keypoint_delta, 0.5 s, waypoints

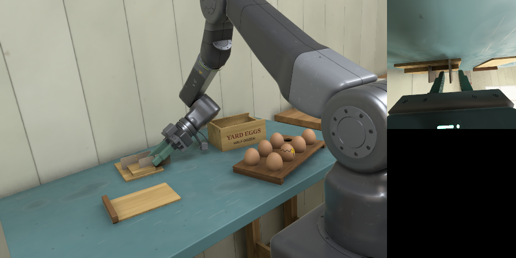R -163 368 897, -78 50 -38, 44 0 -90, 34. Base. Camera 405, -3 30 95, 99 11 0

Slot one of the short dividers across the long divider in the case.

R500500499515499471485500531 B500500500
